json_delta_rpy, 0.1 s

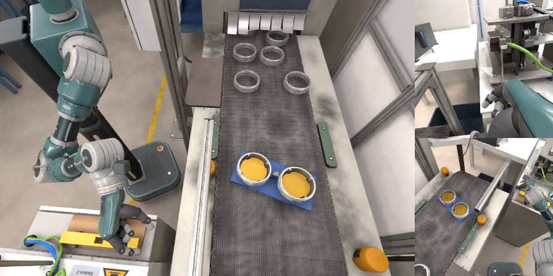R 51 -627 1107, 41 -56 -73, -76 -65 7, 27, tips 15 18 124, 15 76 125, 6 43 74, -10 40 66, -22 39 59. Base. Camera 189 -742 1660, 19 48 -86, 91 -40 -3

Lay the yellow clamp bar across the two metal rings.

{"arm": {"position": {"x": -22.2, "y": 9.6, "z": -3.6}, "rotation": {"roll": 2.1, "pitch": 1.4, "yaw": 2.8}}}
